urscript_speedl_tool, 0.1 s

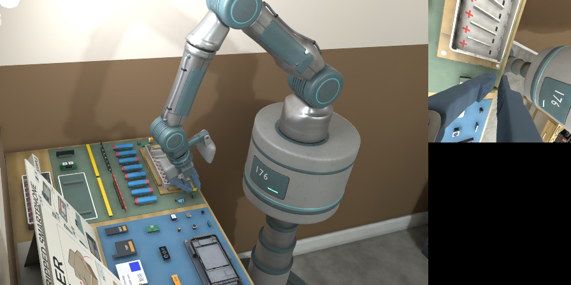R 56 917 1141, 37 88 29, 82 -45 34, 9. Base. Camera 958, 7 55 83, 99 -13 0

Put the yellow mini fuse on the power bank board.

speedl(in_tool([0.040, -0.027, -0.064, -0.01, 0.10, -0.20]), a=5)
rq_move(235)
set_base([0.000, 0.000, 0.00])
